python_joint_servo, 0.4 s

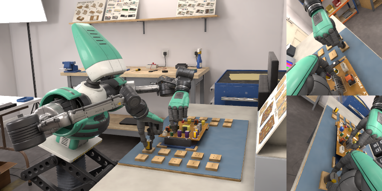R joints 123 78 -87 120 122 -69 -33, 462 -192 897, 0 4 -100, 27 96 4, 9, tips 15 30 124, 15 65 125, 7 44 70, -10 40 62, -21 40 56. L joints 111 27 -71 91 107 -74 -24, 522 -49 921, -1 -3 -100, -1 100 -3, 19, tips 15 -23 124, 15 -70 125, 6 -46 62, -10 -43 56, -22 -42 51. Torso joints 95. Base. Camera 834 -1153 1282, -37 91 -20, 93 37 -3
right.servo_j([2.151, 1.358, -1.513, 2.087, 2.122, -1.211, -0.576])
right.gripper.move(0.009)
right.move_thumb(0.015, 0.030, 0.124)
right.move_index(0.015, 0.065, 0.125)
right.move_middle(0.007, 0.044, 0.070)
right.move_ring(-0.010, 0.040, 0.062)
right.move_little(-0.021, 0.040, 0.056)
left.servo_j([1.939, 0.467, -1.237, 1.594, 1.875, -1.298, -0.417])
left.gripper.move(0.019)
left.move_thumb(0.015, -0.023, 0.124)
left.move_index(0.015, -0.070, 0.125)
left.move_middle(0.006, -0.046, 0.062)
left.move_ring(-0.010, -0.043, 0.056)
left.move_little(-0.022, -0.042, 0.051)
torso.move(0.095)
base.move(0.000, 0.000, 0.000)

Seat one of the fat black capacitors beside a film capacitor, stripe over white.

right.gripper.move(0.000)
right.move_thumb(0.016, 0.042, 0.121)
right.move_index(0.017, 0.053, 0.122)
right.move_middle(0.007, 0.044, 0.066)
right.move_ring(-0.010, 0.041, 0.058)
right.move_little(-0.021, 0.040, 0.053)
left.servo_j([1.940, 0.465, -1.235, 1.592, 1.875, -1.301, -0.416])
left.gripper.move(0.024)
left.move_thumb(0.015, -0.020, 0.125)
left.move_index(0.015, -0.073, 0.125)
left.move_ring(-0.010, -0.042, 0.056)
left.move_little(-0.021, -0.042, 0.050)
